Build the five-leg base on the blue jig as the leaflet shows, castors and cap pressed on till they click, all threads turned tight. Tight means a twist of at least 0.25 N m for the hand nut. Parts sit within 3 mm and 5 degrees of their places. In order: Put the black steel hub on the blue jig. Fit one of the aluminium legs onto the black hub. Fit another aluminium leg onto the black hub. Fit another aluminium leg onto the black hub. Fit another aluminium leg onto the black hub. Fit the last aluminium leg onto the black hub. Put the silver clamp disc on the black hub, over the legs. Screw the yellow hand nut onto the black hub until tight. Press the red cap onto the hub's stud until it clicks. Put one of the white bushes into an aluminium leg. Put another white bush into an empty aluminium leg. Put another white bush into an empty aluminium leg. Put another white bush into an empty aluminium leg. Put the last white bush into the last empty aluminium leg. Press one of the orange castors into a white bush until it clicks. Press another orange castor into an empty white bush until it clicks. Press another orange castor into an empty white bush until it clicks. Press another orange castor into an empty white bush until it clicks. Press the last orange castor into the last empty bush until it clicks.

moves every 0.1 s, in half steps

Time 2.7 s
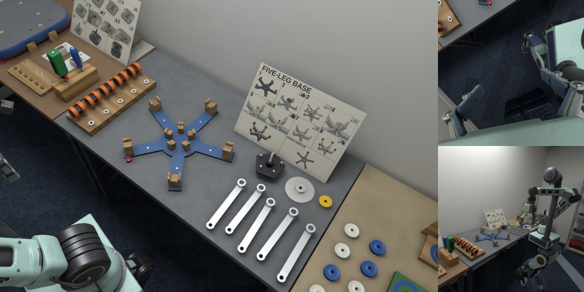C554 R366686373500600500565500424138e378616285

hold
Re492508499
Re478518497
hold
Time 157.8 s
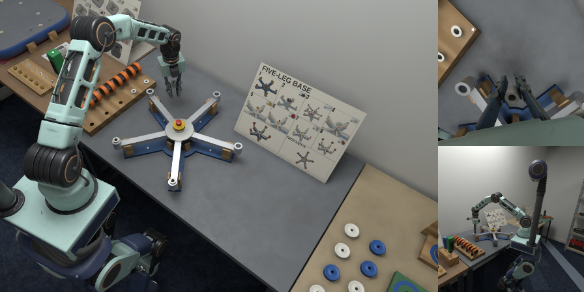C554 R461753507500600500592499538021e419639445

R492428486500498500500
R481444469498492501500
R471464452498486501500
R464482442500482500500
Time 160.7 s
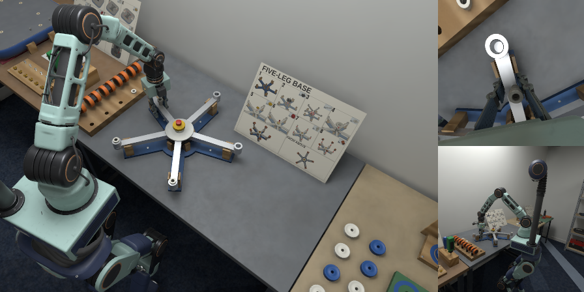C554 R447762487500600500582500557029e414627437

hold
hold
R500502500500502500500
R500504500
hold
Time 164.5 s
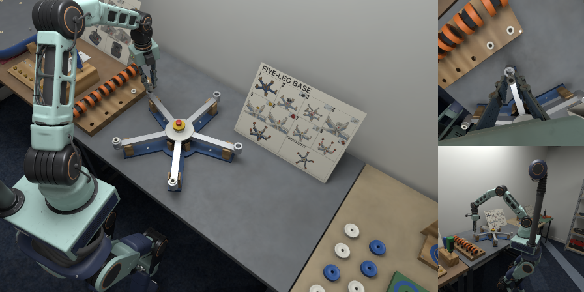C554 R438737502501600499582500557020e405622434

R488500514
R496500505503500500500
hold
hold
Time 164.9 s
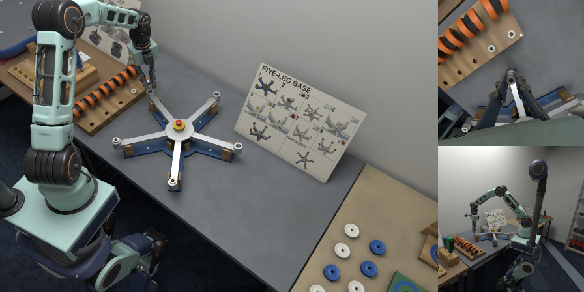C554 R437737503501600500582499557020e405623434

R498504497
R496510495
R498512497
R500516500
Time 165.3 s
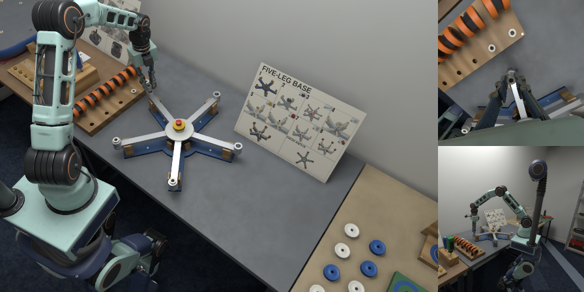C554 R436739503501600500582499557020e405623434

R500524500
R500528500
R500522500
R500512500
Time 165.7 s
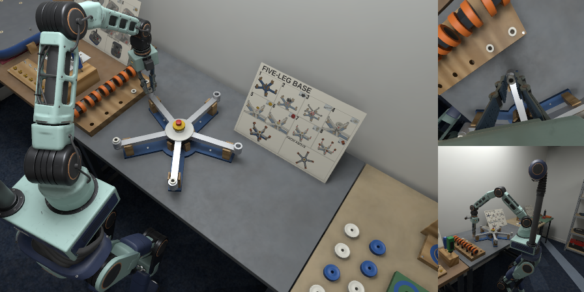C554 R436744503501600500582499557020e405625436

R500504500
hold
hold
R500500500
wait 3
R500500500500500500514
hold
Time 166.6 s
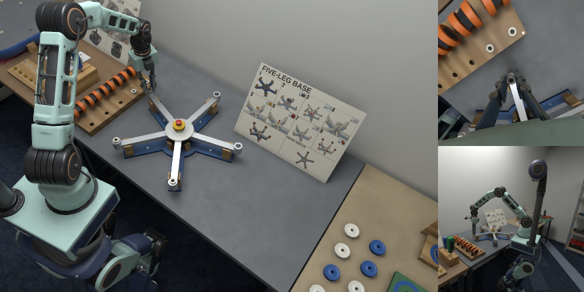C554 R436744503501600500582499557023e405625436

hold
hold
hold
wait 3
R498482501
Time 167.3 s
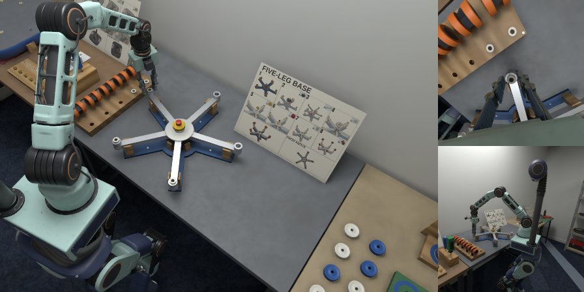C554 R436744503501600500582499557035e405625436

R491466504500500500503
R461476522
R429500542498502501500
R416528551498504501500
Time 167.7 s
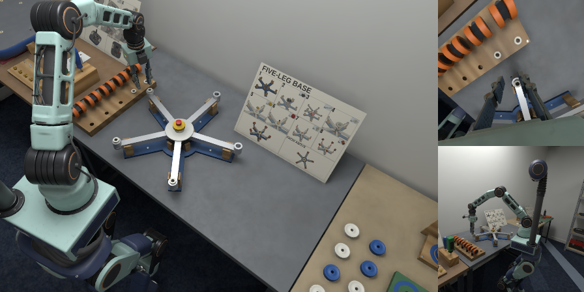C554 R430739506500600500583500556038e401625437

R424546545
R447546530
R474536515
R494518505
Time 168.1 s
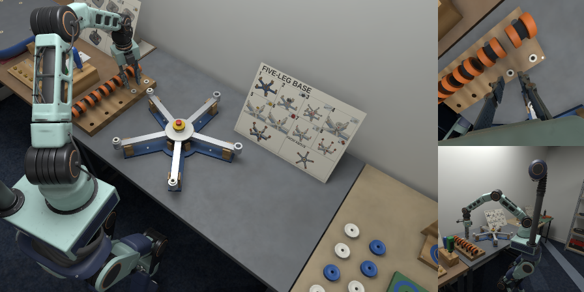C554 R416749515500600499583500555038e397633443

hold
R499500498
hold
R500502500
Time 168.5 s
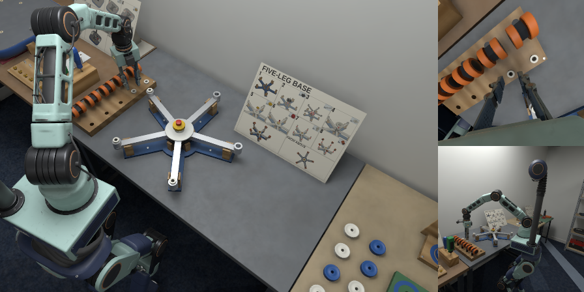C554 R416750515500600500583500555038e397633443

R500512503500502500500
R498526501
R500534500
R500534500
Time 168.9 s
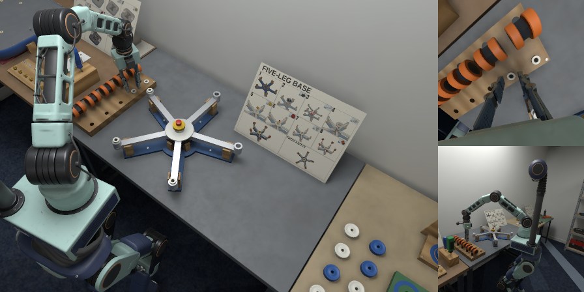C554 R416754515500600500584500554038e397636445

R500528500
R499522498
R500512500
hold
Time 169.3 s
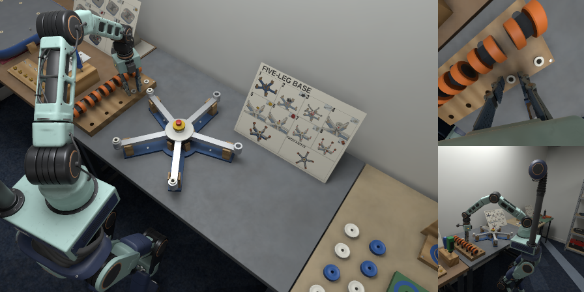C554 R416759515500600500584500554038e397638446

R500504500501500502462
hold
hold
hold
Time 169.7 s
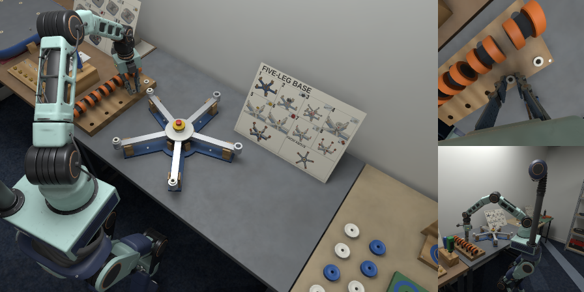C554 R416759515500600500584500554021e397637446

hold
hold
hold
hold
R500482500
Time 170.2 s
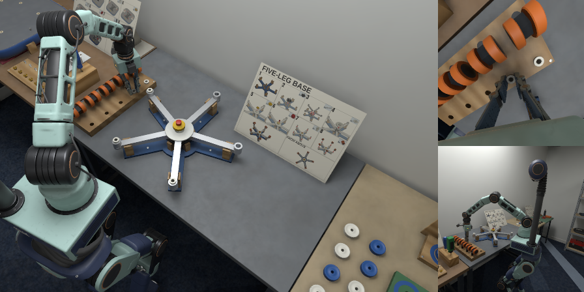C554 R416759515500600500584500554020e397637446

R500458500e490482487
R503430500e490470480
R509418498
R539418495
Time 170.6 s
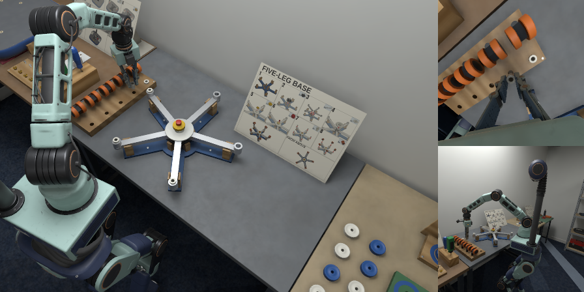C554 R417746515499600501584500554020e396631442

R574432491
R600446489
R613458487
R620474486499500498500
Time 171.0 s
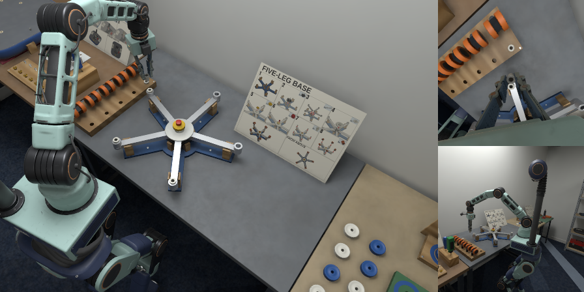C554 R437733513499600500584500554020e406627438

R623494484
R626504484
R626504484
R626504484e560532507
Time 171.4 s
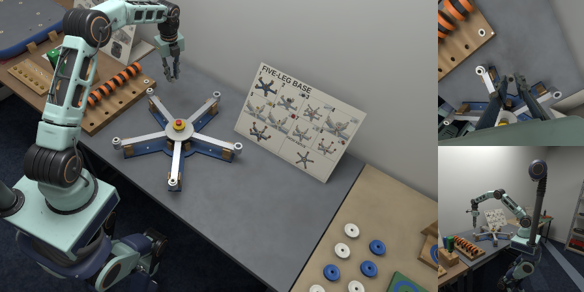C554 R464732509499600500584501554020e420632439

R625504483
R623504484
R623504484
R618504486
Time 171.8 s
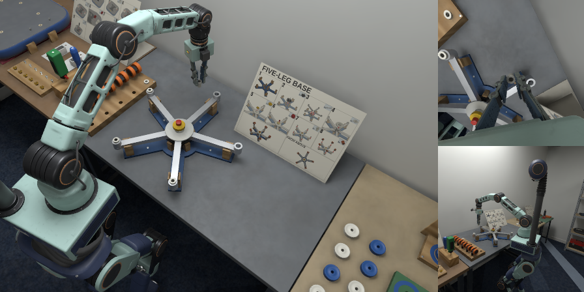C554 R488733505499600499584501554020e436642440

R604508488
R565518493
R526526498
R506518501
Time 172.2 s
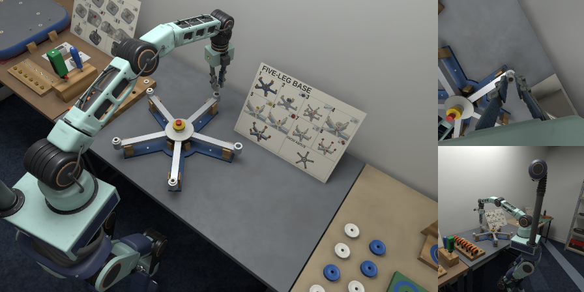C554 R506736502499600500584501554020e447654439

hold
hold
hold
R496502498
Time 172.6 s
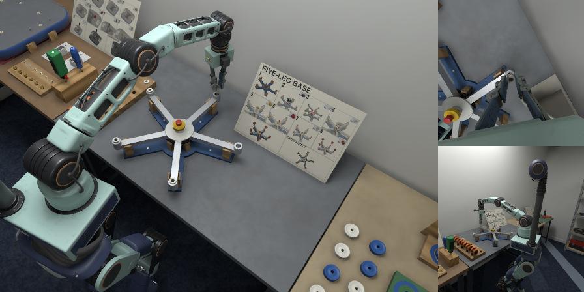C554 R506737502500600500584500554020e447654439

R495506494
R495510494
R499514498
R500522500
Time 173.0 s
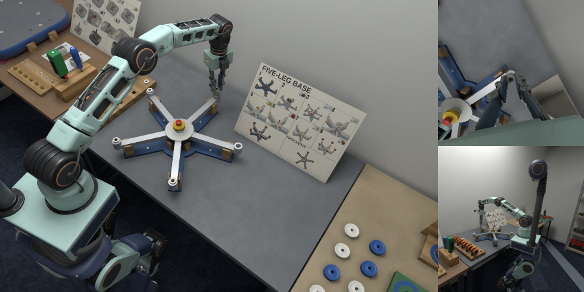C554 R506740501500600500584500554020e446652439

R500528500
R500524500
R498514501
hold
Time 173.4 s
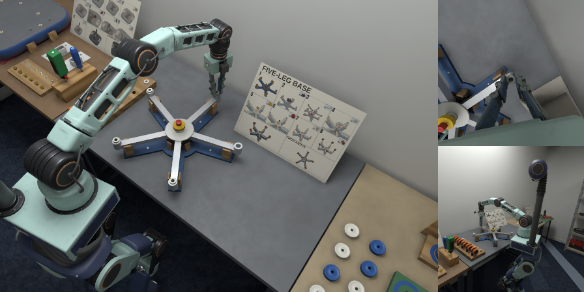C554 R506744501500600500584500554020e446654440

R500500500
hold
hold
R500500500500500500514
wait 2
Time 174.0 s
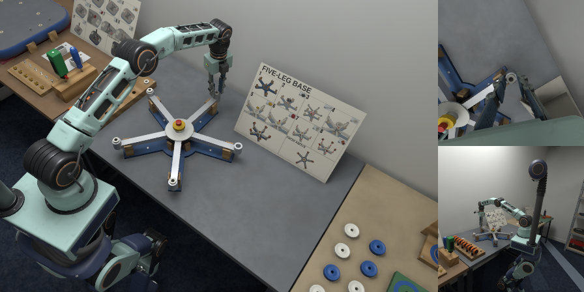C554 R506744501500600500584500554030e446654440

hold
hold
hold
R496480501
R486460505500500500503
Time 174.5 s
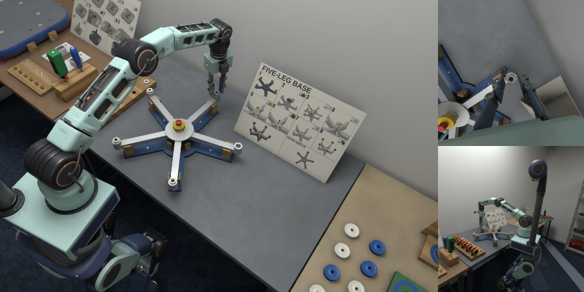C554 R505743501500600500584500554035e446653439

R449460519
R411474532500502500500
R386492542e426462519
R380508541500502500500
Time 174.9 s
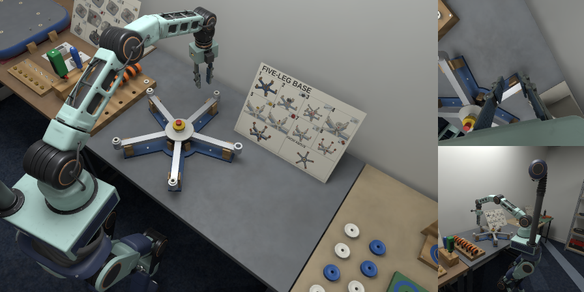C554 R489737508500600500584500554038e435645441

R380518541498504501500
R378516545
R380518544500502500500
R380516544500502500500
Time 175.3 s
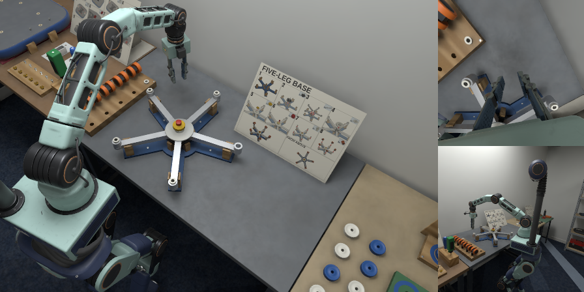C554 R462740518500600500586500552038e421642446

R380516541500502500500
R380516544500502500500
R386518542500502500500
R399520536501502502500e449524519
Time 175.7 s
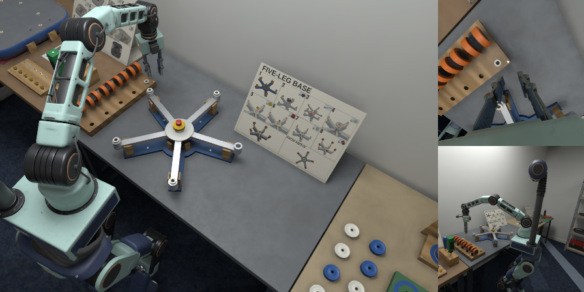C554 R437744528501600499586499550038e408645450

R435526524501502502500
R474528509
R494518502
hold
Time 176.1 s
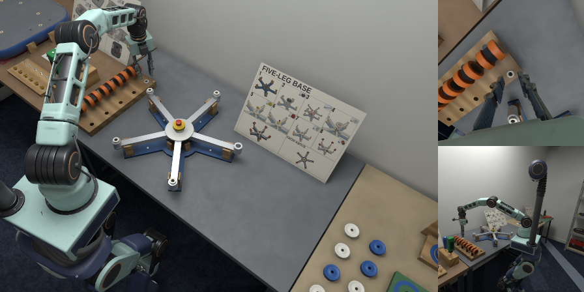C554 R428749531501600500587500549038e403649452

R500500500
hold
hold
hold
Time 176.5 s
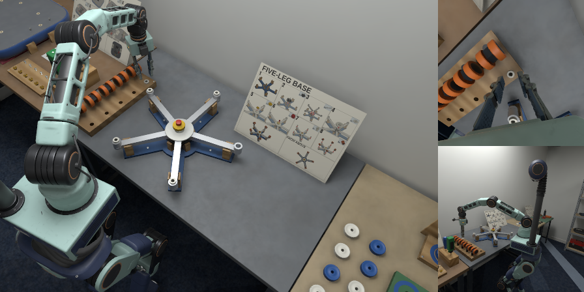C554 R428749531500600500587500550038e403649452

R500514500
R500528500
R500536500
R500534500
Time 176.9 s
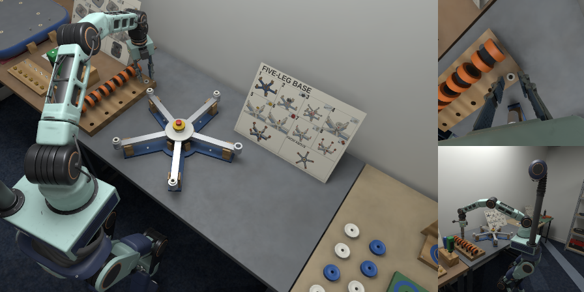C554 R428755531500600500587500550038e404651453

R500530500
R500524500
R500512500
hold
R500504500500500500490
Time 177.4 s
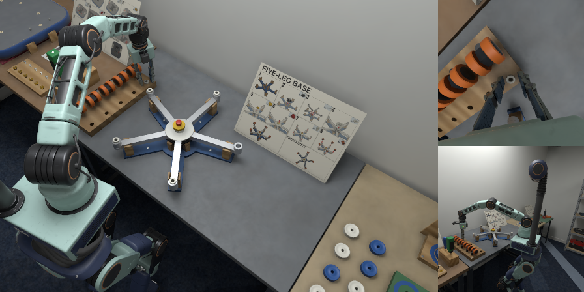C554 R428759531500600500587500550038e404653454

R500504500500500500490
R500504500500500500490
R502504499500500500467
hold
